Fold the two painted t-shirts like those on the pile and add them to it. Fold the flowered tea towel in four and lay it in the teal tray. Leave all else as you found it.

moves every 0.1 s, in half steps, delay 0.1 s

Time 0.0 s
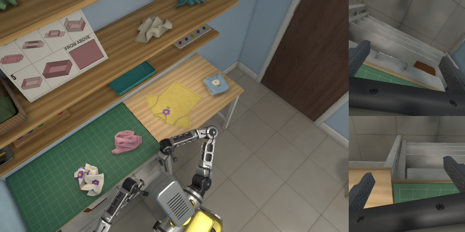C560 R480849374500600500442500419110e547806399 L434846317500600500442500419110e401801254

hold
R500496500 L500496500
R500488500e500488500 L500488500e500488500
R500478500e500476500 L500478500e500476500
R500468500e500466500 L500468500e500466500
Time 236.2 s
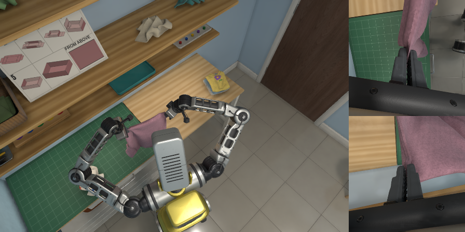C560 R482771410454587518444487418004e576742392 L428771386513593534537527411003e380760323

B500500427
L502500500 B500500424
B500500421
B500500419
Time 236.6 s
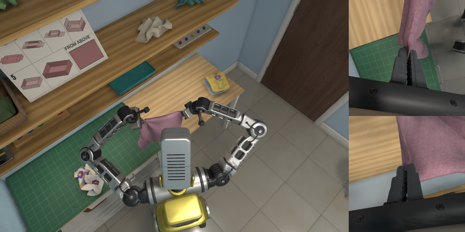C560 R509771411460587529425487435004e594742372 L451771401521593529514527405003e388760349

B500500417
L500498500 B500500416
B500500416
B500500416
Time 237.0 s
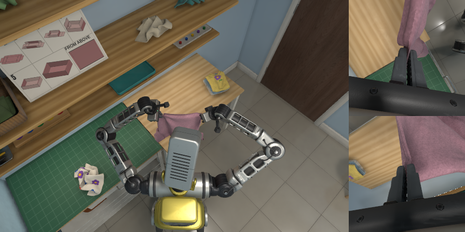C560 R533771406467587537413487453004e609742346 L474771409527593524493527404003e403760375

B500500417
B500500418
B500500420
B500500422
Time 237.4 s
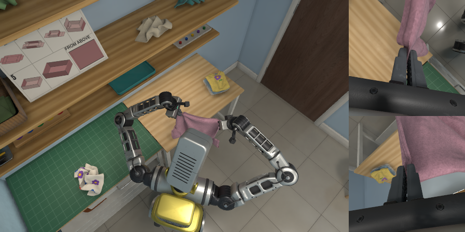C560 R561771393479587545403487480004e616742317 L505771412533593515466527410003e424760397

B500500425
B500500428
B500500432
B500500437
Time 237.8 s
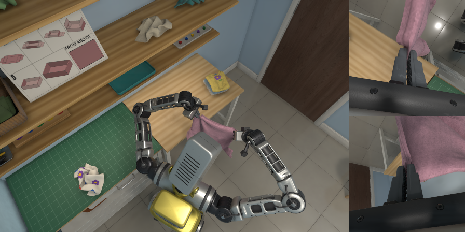C560 R580771376489587548401487502004e616742290 L529771407535593507447527420003e448760411

B500500442
B500500447
B500500452
L498500500 B500500458
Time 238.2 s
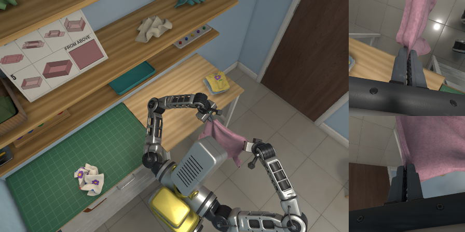C560 R591771361498587549403487519004e612742269 L547771401536593501434527430003e468760419

R498500502 B500500464
B500500471
L500500502 B500500477
B500500484
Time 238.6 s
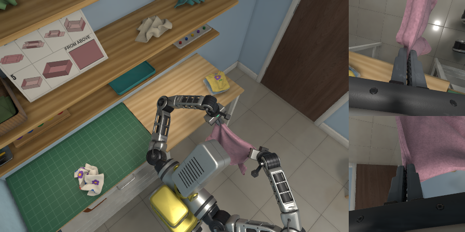C560 R596771352503587549405487529004e608742257 L557771395536593498427527437003e481760421

R500500502 L498500502 B500500491
B501500497
B507500500
B516501501
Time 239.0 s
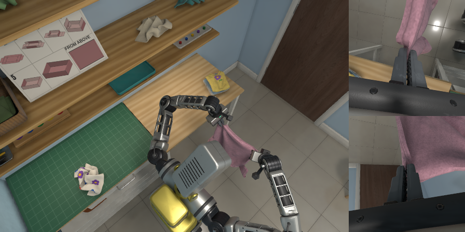C560 R598771350504587549406487531004e606741253 L559771394536593497425527439003e485760422

B526500501
B535500500
B544500500
B551500501
